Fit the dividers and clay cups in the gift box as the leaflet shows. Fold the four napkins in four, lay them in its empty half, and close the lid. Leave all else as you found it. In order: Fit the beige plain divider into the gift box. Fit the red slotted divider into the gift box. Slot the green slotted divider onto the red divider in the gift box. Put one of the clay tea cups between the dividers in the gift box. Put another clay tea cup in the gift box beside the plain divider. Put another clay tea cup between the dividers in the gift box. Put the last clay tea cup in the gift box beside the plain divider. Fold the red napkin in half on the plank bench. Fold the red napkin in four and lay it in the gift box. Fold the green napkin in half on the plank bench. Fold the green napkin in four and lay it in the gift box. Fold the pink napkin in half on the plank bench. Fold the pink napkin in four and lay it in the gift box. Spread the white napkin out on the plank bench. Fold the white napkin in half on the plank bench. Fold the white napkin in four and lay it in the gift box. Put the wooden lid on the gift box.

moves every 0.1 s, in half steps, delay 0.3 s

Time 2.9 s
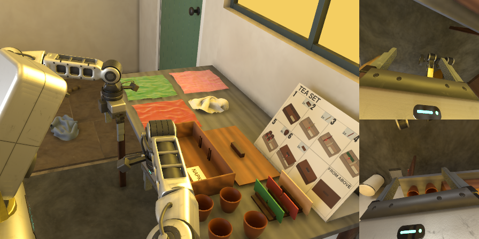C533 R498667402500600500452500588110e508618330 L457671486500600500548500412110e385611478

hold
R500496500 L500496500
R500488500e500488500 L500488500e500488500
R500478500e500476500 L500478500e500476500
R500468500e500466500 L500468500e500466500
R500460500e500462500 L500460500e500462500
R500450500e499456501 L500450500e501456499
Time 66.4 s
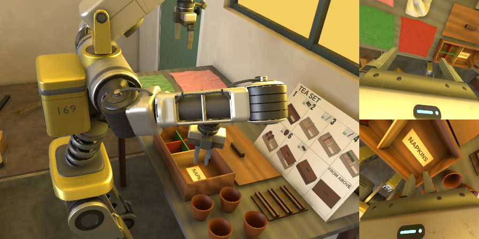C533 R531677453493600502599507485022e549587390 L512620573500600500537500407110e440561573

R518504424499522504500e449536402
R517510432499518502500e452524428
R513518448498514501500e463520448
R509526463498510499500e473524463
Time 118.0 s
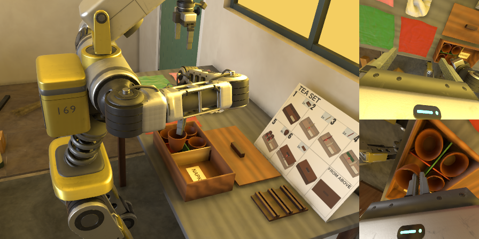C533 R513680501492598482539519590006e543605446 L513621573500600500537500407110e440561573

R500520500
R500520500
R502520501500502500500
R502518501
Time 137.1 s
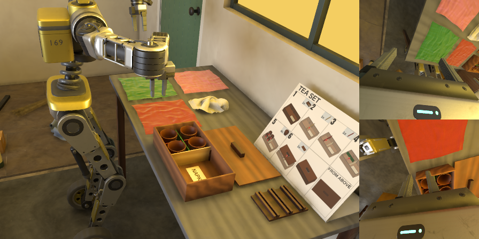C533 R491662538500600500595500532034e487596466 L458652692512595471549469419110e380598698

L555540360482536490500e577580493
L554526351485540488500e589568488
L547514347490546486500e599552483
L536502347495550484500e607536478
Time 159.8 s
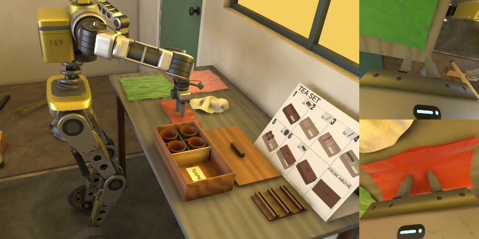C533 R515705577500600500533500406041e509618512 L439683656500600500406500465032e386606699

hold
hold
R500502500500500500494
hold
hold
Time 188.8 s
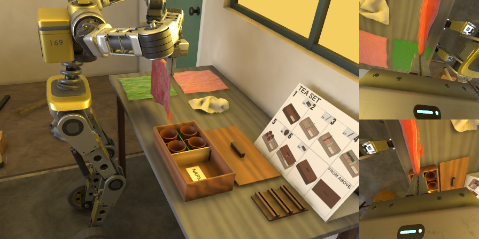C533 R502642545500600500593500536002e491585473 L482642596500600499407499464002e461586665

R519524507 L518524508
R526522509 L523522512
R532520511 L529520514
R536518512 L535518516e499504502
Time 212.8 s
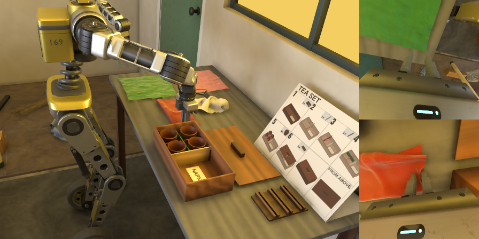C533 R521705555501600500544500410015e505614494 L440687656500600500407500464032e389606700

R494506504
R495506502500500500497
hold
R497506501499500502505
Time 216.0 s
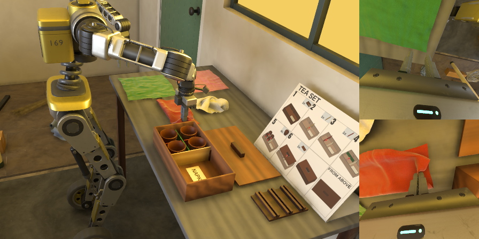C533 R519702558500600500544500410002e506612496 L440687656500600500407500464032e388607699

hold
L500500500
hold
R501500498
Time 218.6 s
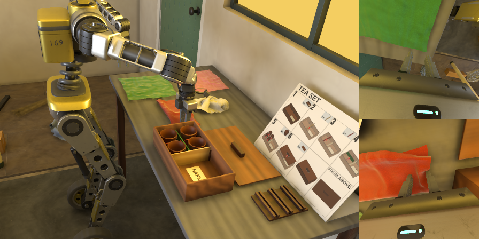C533 R520705557500600500544500410034e506614496 L440687656500600500407500464032e388607699

hold
R497508503500500500495
R495508507500500500490
R495508509501498503490
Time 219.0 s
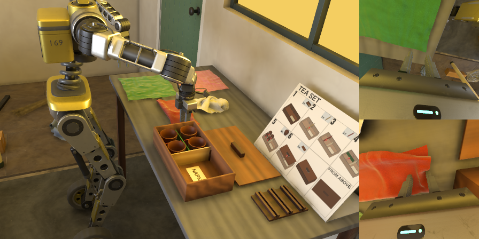C533 R520705557500600500544500410034e506614496 L440687656500600500407500464032e388607699

R494508506501498503490
R494508504
R494508504502500501490
R494508504502500501490
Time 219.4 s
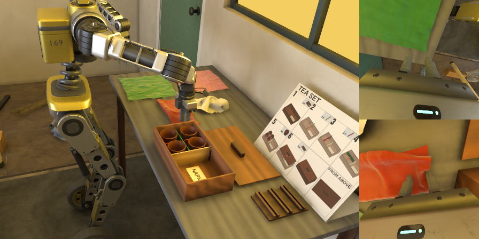C533 R520705558500600500544500410034e506614497 L440687656500600500407500464032e388607699

R494508504
R494508504499500502497
R494508504499500502494
R496508505
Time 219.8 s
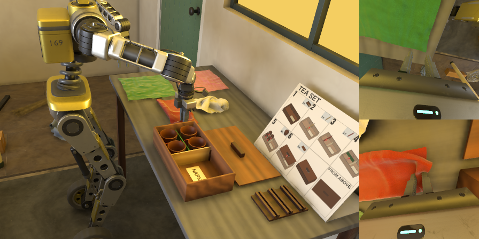C533 R519705559501600501544500410015e506614497 L440687656500600500407500464032e388607699

R496508505502500501497
hold
R496508501
R496508501499500502500
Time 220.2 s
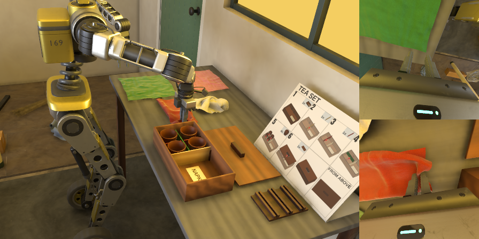C533 R519705560500600500544500410004e507614498 L440687656500600500407500464032e388607699

hold
hold
hold
hold
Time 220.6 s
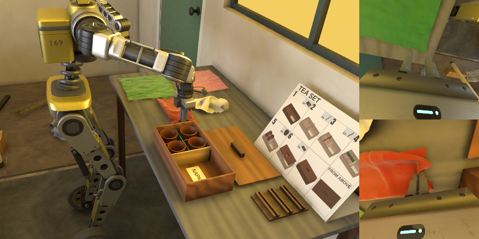C533 R519705560500600500544500410004e507614498 L440687656500600500407500464032e388607699

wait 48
R497506501
R497502501
R497496501
R497488503500500500495
R497482503
R499478504
R499480504
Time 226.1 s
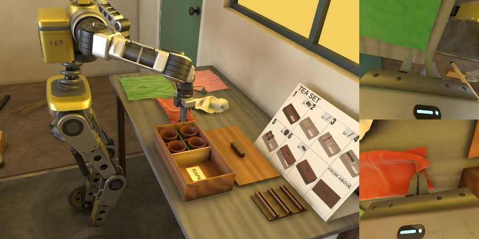C533 R518704560500600500544500410003e507614498 L440687656500600500407500464032e388607699

R499484502499502502500
R499488502
R499492502
R500496500
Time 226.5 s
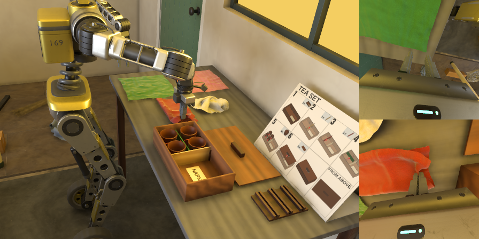C533 R518700561500600500544500410002e507612498 L440687656500600500407500464032e388607699

hold
R500500500
hold
hold
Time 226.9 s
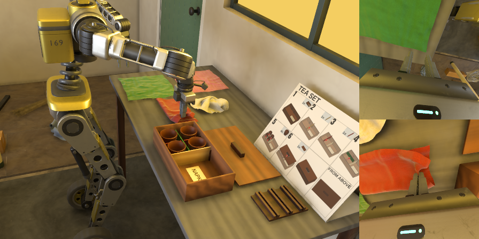C533 R518699561499600500543500410002e507612498 L440687656500600500407500464032e388607699

R500504500
R501508498e501496503
R503512497501498498500
R505514498
R501520496
R501522496
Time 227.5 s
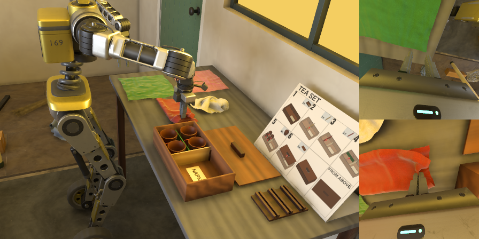C533 R518700561499600500544500410002e507611498 L440687656500600500407500464032e388606699

R501518496
R501514498
R501510498
R500506500
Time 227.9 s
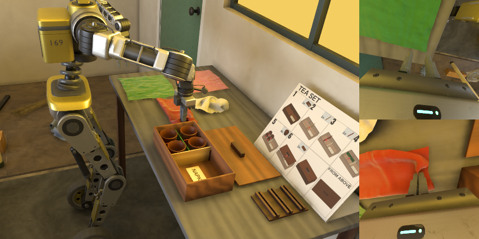C533 R518704560500600500544500410002e507613498 L440687656500600500407500464032e388606699

R500506500
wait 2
R501506496500500500510
R504506495500500500512
R505506493
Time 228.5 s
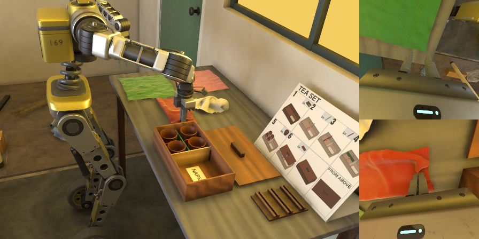C533 R518705560500600500544500410002e507614499 L440687656500600500407500464032e388606699

R504506489500500500506
R504506489
R503506491500500500507
R503506491
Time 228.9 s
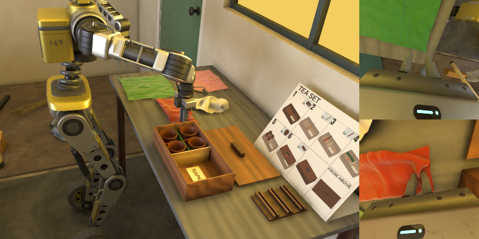C533 R519705560500600500544500410019e507614498 L440687656500600500407500464032e388606700

R503506491498500499506
R501506490
R501506490499500502507
R504506489
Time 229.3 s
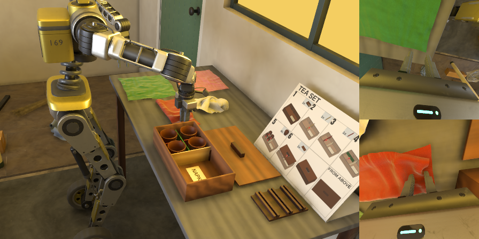C533 R520705558501600501544500410031e506614497 L440687656500600500407500464032e388606699

R503506491
R502506494
hold
hold
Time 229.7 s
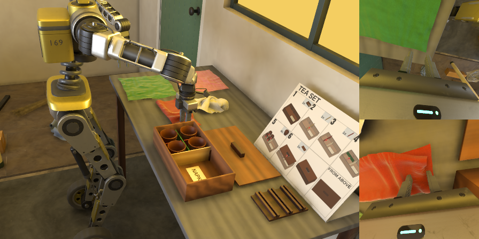C533 R520705557500600500545500410038e506614496 L440687656500600500407500464032e388606699

R501502498
R501496498
R499486497
R498476499500502500500
R497470508
R492470516500502500532
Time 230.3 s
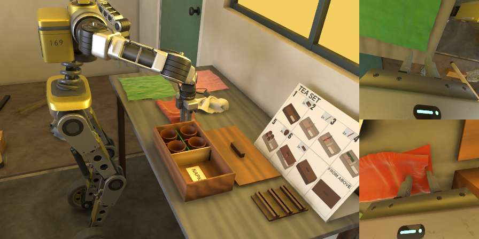C533 R521704556500600500544500410038e506613496 L440687656500600500407500464032e388606699

R486470527500504500500
R481474536500506500500
R477480543
R477488547500504500520e512494538
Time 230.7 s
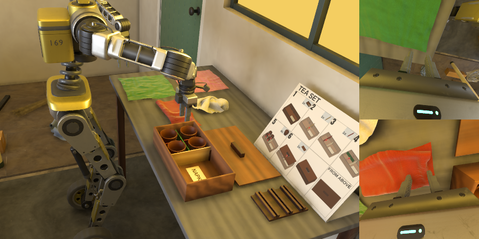C533 R519698558500600500543500410055e506611495 L440687656500600500407500464032e388606699

R477496547500506500500e512496544
R479504543
R481508538500504500500
R484510533500504500500
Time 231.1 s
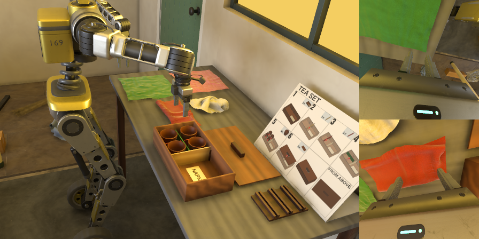C533 R514694569500600500539500408090e509609504 L440687656500600500407500464032e388607699

R490506524
R494504517
R497502509
hold
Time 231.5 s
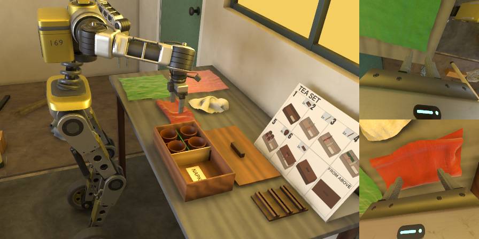C533 R510696576500600500537500407090e510611510 L440687656500600500407500464032e388606699

hold
R501504498
R501508496
R500514494500498500500
R500520494500494500500
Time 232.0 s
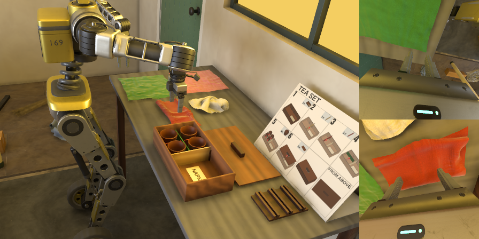C533 R510696578500600500537500407090e510612512 L440687656500600500407500464032e388606699

R500524494500494500500
R500524494500496500500
R499522496500496500500
R499520497
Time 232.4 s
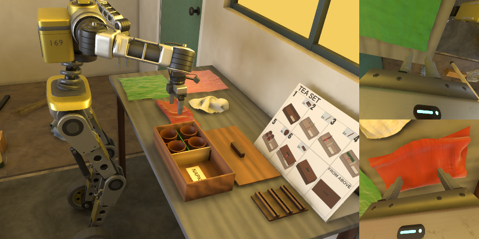C533 R510699576500600500539500408090e510613511 L440687656500600500407500464032e388606699

R501516498
R500512500
R500508500
R500508500
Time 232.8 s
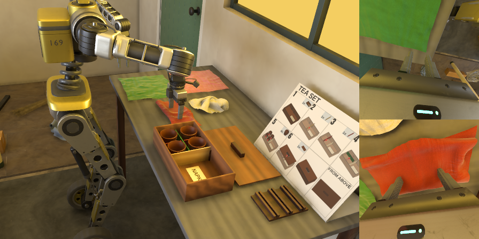C533 R510704576500600500541500409090e509616512 L440687656500600500407500464032e388606699

R500508500500500500500
hold
hold
R500508500500500500495
hold
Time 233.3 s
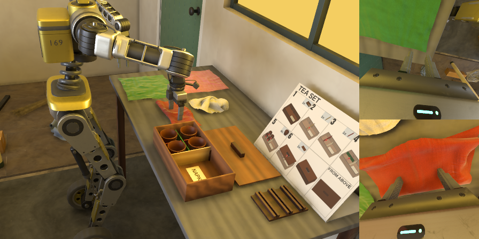C533 R510705576500600500541500409090e509616512 L440687656500600500407500464032e388606699

hold
hold
R499508497500500500496
hold
hold
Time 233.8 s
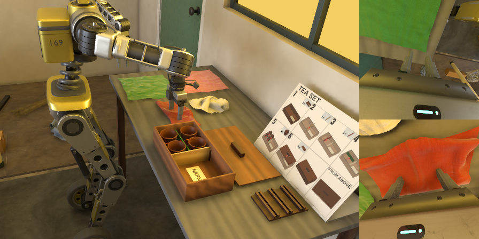C533 R510705576500600500541500409085e509616512 L440687656500600500407500464032e388606699

hold
R499508497499500502495
hold
hold
hold
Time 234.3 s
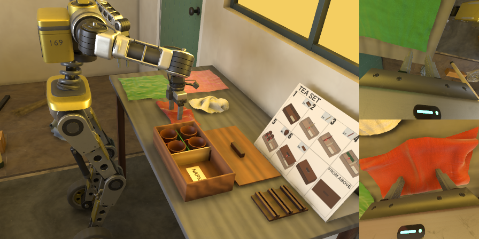C533 R510705576501600501541500409082e509616512 L440687656500600500407500464032e388606700

R499508497500500500496
hold
hold
hold
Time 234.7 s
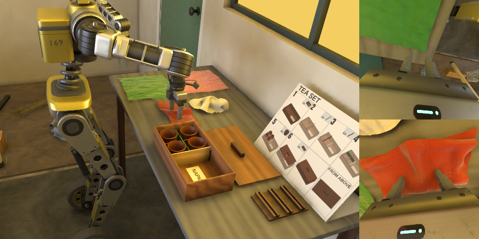C533 R510705576500600500541500409073e509616512 L440687656500600500407500464032e388606699

R500508500499500502496
hold
hold
R499508497
R499508497500500500495
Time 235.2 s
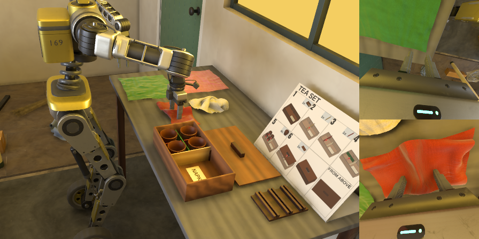C533 R510705576500600500542500409070e509616512 L440687656500600500407500464032e388606699

hold
hold
hold
R499508497500502500496
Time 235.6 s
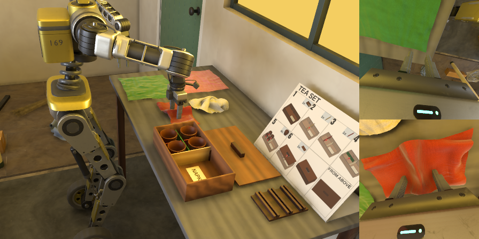C533 R510705576500600500542500409065e509616512 L440687656500600500407500464032e388606699

hold
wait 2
R499508497499500502495
hold
hold
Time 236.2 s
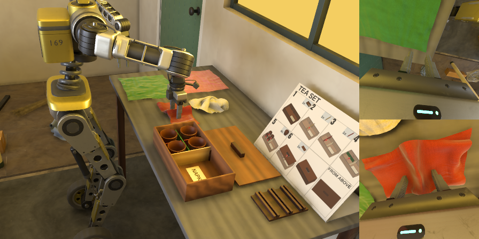C533 R510705576500600501541500409061e509616512 L440687656500600500407500464032e388606699

hold
R498508499500500500496
hold
hold
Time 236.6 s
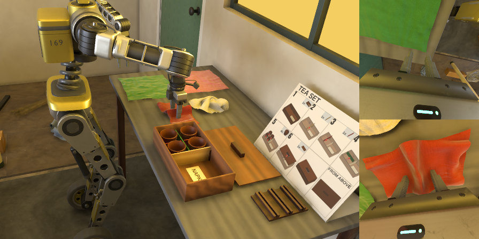C533 R510705576500600500541500409057e509617512 L440687656500600500407500464032e388606700

hold
R499508497500500500496
hold
hold
hold
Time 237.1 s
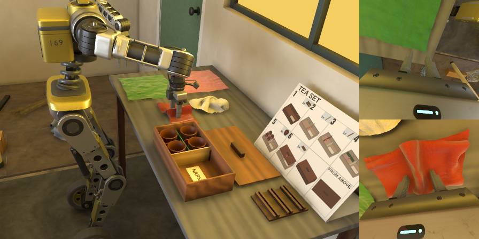C533 R510705576500600500541500409049e509617512 L440687656500600500407500464032e388606699

R499508497499500502496
hold
hold
hold
